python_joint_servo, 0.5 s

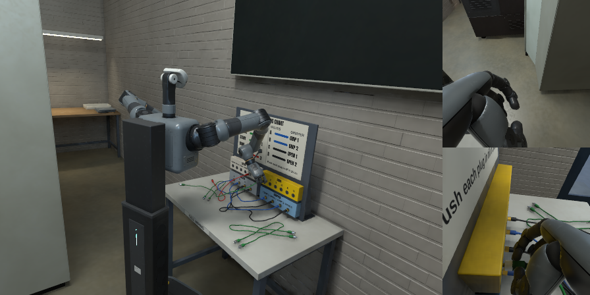R joints 98 52 -126 86 -92 75 9, 544 -311 149, 42 -17 -89, -62 -77 -15, 0, tips 12 35 107, 25 56 109, 6 45 63, -14 43 56. L joints 100 92 -123 110 -88 90 40, 369 417 224, 24 44 -86, 97 -4 24, 8, tips 17 -29 107, 25 -64 108, 6 -43 74, -13 -40 67. Torso joints 745. Base. Camera -933 -930 807, 81 51 -27, 55 -83 6
right.servo_j([1.708, 0.912, -2.208, 1.494, -1.604, 1.312, 0.163])
right.gripper.move(0.000)
right.move_thumb(0.012, 0.035, 0.107)
right.move_index(0.025, 0.056, 0.109)
right.move_middle(0.006, 0.045, 0.063)
right.move_ring(-0.014, 0.043, 0.056)
left.servo_j([1.747, 1.599, -2.153, 1.921, -1.532, 1.574, 0.702])
left.gripper.move(0.008)
left.move_thumb(0.017, -0.029, 0.107)
left.move_index(0.025, -0.064, 0.108)
left.move_middle(0.006, -0.043, 0.074)
left.move_ring(-0.013, -0.040, 0.067)
torso.move(0.745)
base.move(0.000, 0.000, 0.000)

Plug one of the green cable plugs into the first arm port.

right.servo_j([1.695, 0.901, -2.202, 1.455, -1.608, 1.301, 0.139])
right.move_thumb(0.021, 0.053, 0.096)
right.move_index(0.024, 0.037, 0.095)
right.move_ring(-0.013, 0.043, 0.056)
left.servo_j([1.744, 1.587, -2.152, 1.909, -1.526, 1.572, 0.699])
left.move_index(0.026, -0.063, 0.108)
left.move_middle(0.006, -0.043, 0.075)
base.move(0.000, 0.000, 0.001)
